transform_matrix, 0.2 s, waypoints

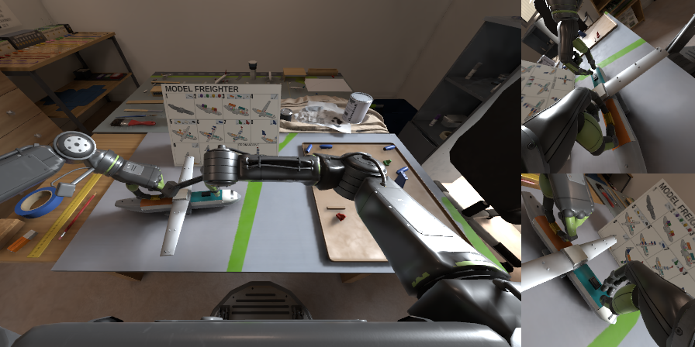R 411 141 89, -1 0 -100, 88 47 -1, 5, tips 15 37 124, 23 57 125, 6 57 125, -10 40 66, -21 39 60. L 395 323 74, -1 1 -100, -10 99 1, 13, tips 17 -27 107, 17 -65 108, 6 -45 63, -10 -43 56, -22 -42 51. Base. Head 0 49. Camera 99 3 534, 65 0 -76, 0 -100 0
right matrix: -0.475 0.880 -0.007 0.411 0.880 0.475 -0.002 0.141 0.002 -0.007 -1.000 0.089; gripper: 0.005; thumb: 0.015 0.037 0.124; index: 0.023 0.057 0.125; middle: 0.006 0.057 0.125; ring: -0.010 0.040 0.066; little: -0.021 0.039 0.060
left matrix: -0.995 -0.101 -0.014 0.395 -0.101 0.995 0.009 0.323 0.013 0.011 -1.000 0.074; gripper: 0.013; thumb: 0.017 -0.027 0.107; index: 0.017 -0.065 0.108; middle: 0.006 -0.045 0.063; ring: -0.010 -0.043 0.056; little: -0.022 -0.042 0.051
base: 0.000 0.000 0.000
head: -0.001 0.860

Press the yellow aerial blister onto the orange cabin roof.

right matrix: -0.474 0.881 -0.006 0.411 0.881 0.474 -0.002 0.141 0.001 -0.006 -1.000 0.082; index: 0.024 0.056 0.125; little: -0.022 0.039 0.060
left matrix: -0.995 -0.101 -0.014 0.397 -0.101 0.995 0.009 0.322 0.013 0.010 -1.000 0.071; gripper: 0.000; thumb: 0.017 -0.032 0.104; index: 0.019 -0.058 0.105; ring: -0.011 -0.042 0.056; little: -0.021 -0.042 0.051
